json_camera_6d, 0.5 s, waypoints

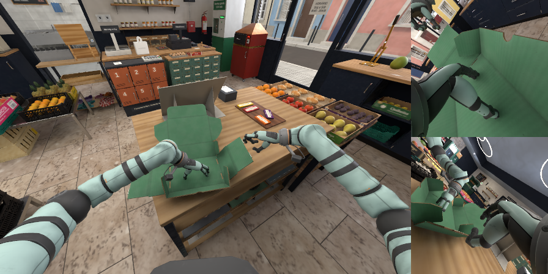R 177 38 561, -51 51 69, -80 -58 -16, 15, tips 18 21 88, 14 63 92, 5 34 63. L -42 176 615, 2 73 68, -98 14 -12, 81, tips 13 9 103, 18 -89 104, 5 -91 105. Base. Camera 1417, 0 -74 -67
{"right": {"position": [0.177, 0.038, 0.561], "rotation": [-0.321, 0.637, -0.701, -0.799, -0.579, -0.161], "gripper": 0.015, "thumb": [0.018, 0.021, 0.088], "index": [0.014, 0.063, 0.092], "middle": [0.005, 0.034, 0.063]}, "left": {"position": [-0.042, 0.176, 0.615], "rotation": [0.184, 0.666, -0.723, -0.983, 0.136, -0.124], "gripper": 0.081, "thumb": [0.013, 0.009, 0.103], "index": [0.018, -0.089, 0.104], "middle": [0.005, -0.091, 0.105]}, "base": [0.000, 0.000, 0.000]}

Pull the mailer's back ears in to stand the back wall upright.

{"right": {"position": [0.184, -0.010, 0.556], "rotation": [-0.130, 0.666, -0.735, -0.962, -0.265, -0.070], "gripper": 0.021, "thumb": [0.014, 0.016, 0.091], "index": [0.013, 0.063, 0.092], "middle": [0.006, 0.036, 0.063]}, "left": {"position": [-0.044, 0.179, 0.619], "rotation": [0.183, 0.662, -0.726, -0.983, 0.121, -0.138], "gripper": 0.069, "thumb": [0.014, 0.004, 0.104], "index": [0.018, -0.089, 0.104], "middle": [0.003, -0.087, 0.107]}, "base": [0.000, 0.000, -0.001]}
